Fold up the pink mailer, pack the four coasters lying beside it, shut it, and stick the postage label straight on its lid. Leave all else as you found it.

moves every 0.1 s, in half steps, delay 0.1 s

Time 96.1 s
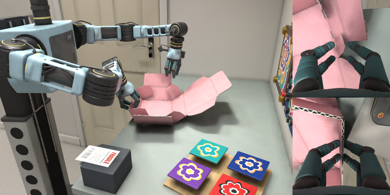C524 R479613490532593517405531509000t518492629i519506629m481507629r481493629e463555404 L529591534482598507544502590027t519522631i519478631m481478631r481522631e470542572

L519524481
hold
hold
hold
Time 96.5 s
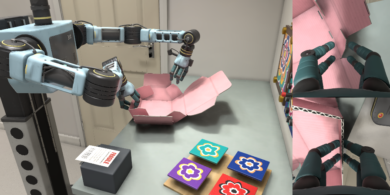C524 R478613489532593518405531509000t518492629i519506629m481507629r481493629e463555404 L533596531472595516554502584027t519522631i519478631m481478631r481522631e478542554

hold
L509508493504502504500
L515518489510502507500t500499500i500502500m500501500r500499500
L509528493510500507500t500495498i500507498m500507498r500494498
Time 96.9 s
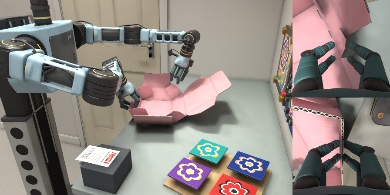C524 R478613490532593517405530509000t518492629i519506629m481507629r481493629e463555404 L534596531471594517554501584027t519522631i519478631m481478631r481522631e479542553

L498536498t500497500i500503500m500503500r500497500
L488542505t500496499i500506498m500506498r500494498
L481544509t500499501i500500501m500501501r500499501
L481544511t500497499i500506499m500506499r500495499
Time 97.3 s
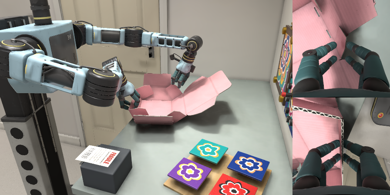C524 R479613489532593518405530509000t518492629i519506629m481507629r481493629e463555404 L534603530469593520554500584018t519518631i519484630m481483630r481517630e480544546

L481540509t500498501i500501501m500501501r500499501
L486530505t500495499i500507498m500506498r500494498
L490520503t500494498i500507497m500507497r500493497
Lt500501500i500498501m500499501r500501501
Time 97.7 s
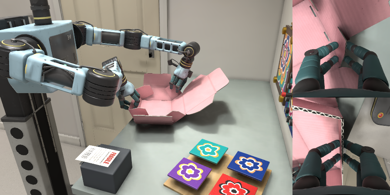C524 R478613490532593518405530509000t518492629i519506629m481507629r481493629e463555404 L532609532469593520554499584010t519514630i519488630m481487630r481513630e478547550

Lt500502501m500496502
hold
Li500499501m500498501r500502501
Lt500497499i500507498m500506498r500494498
Lt500499500i500501500m500501500r500499500
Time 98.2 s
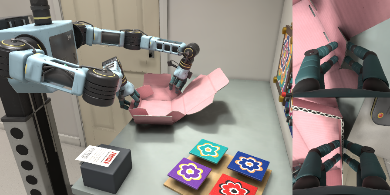C524 R478613490532593518405530509000t518492629i519506629m481507629r481493629e463555404 L532610532469593520554500584013t519515631i519485631m481485631r481515631e478548550

Lt500495498i500508497m500508497r500492497
Lt500497501i500501501m500501501r500498501
Lt500495498i500508497m500508497r500492497
Lt500489495i500518491m500518491r500483492
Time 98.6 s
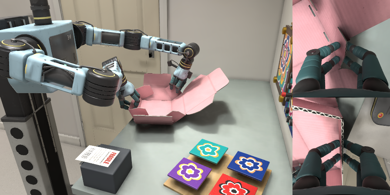C524 R478613490532593518405530509000t518492629i519506629m481507629r481493629e463555404 L532610532469593520554500584004t519511630i519491630m481490630r481510630e478548550

Lt500485491i500524485m500525485r500477486
Lt500485492i500523486m500525485r500477486
Lt500483490i500525483m500527482r500474482
Li500525483m500527482r500473482
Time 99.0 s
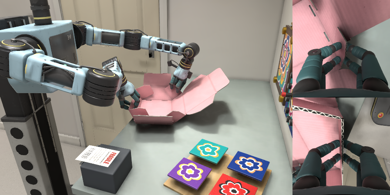C524 R479613490532593518405531509000t518492629i519506629m481507629r481493629e463555404 L531610532469593520554500584000t519509629i519494628m481493629r481507629e478548550

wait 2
Rt501507498i500486493m500483490r500514493 L494496498504496496500
Rt501504499i500491496m500488494r500510496 L490496495507492492500
Rt500502499i500497498m500496498r500503498 L488496495509490491500
Rt499500500i500501500m500501500r500499500 L488496493509488491500
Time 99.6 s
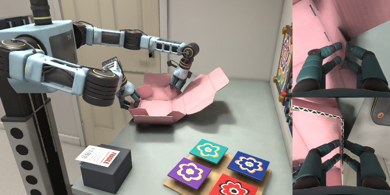C524 R479613490532593518405530509000t519492630i519506629m481507629r481493629e463555404 L531610532470593521552498585000t519508629i519495628m481493628r481507629e478548551

Rt499498500i500503500m500502500r500498500 L488496493509488491500
Rt500500499i500500499m500500499r500500499 L490496493509488491500
Rt500498500i500501500m500501500r500498500
Rt500494500i500505500m500506500r500494500
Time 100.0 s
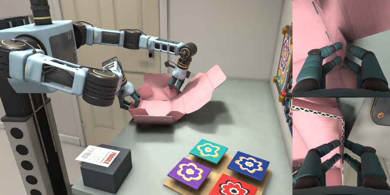C524 R479613490531593518405530509003t518490630i519509629m481509630r481491629e463555404 L530609531473594523546491588000t519508629i519495628m481493628r481507629e477548554

Rt500492501i500507501m500508501r500493501
Ri500507501m500507501r500493501
Rt501497501i500505501m500504501
Rt501496501i500506501m500505501r500494501
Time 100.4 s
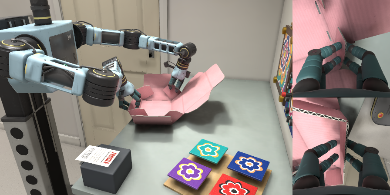C524 R479613490531593518405530509015t518483630i519514630m481516630r481485630e463555404 L530609531474594524544489589000t519508629i519495628m481493628r481507629e477548555

Ri500505501
Li500525484r500472481
hold
R496494498t500499500i500502500m500501500
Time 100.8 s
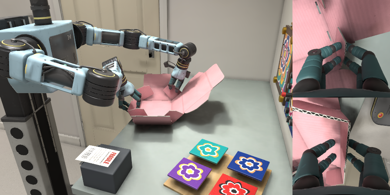C524 R478613490531593518405530509024t519480631i519520631m481520631r481480631e463555404 L530609531474594524544489589000t519508628i519495628m481493628r481507629e477548555

R490472493m500501500r500499500
R485446487t500499500m500502500
R479428481500502500500m500501500r500499500
R480422473502506502500t500498500i500502500m500502500r500498500
